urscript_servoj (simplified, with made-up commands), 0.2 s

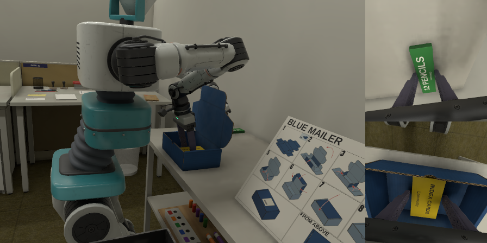R joints 98 -13 -118 97 -100 65 -66, 359 99 31, 26 0 -97, 0 100 0, 89. L joints 84 35 -114 49 93 -38 22, 716 369 21, 50 2 -87, -4 100 0, 45. Torso joints 353. Base. Camera -107 -871 447, 39 88 -27, 92 -38 8
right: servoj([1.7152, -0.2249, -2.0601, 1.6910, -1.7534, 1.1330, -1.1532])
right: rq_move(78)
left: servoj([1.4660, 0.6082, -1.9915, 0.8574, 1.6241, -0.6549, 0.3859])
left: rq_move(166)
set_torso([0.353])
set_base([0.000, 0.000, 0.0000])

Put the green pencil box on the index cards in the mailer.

right: servoj([1.7390, -0.2118, -2.0329, 1.7095, -1.7328, 1.1502, -1.1336])
left: servoj([1.5010, 0.6457, -1.9863, 0.9192, 1.6131, -0.6748, 0.3762])
left: rq_move(178)
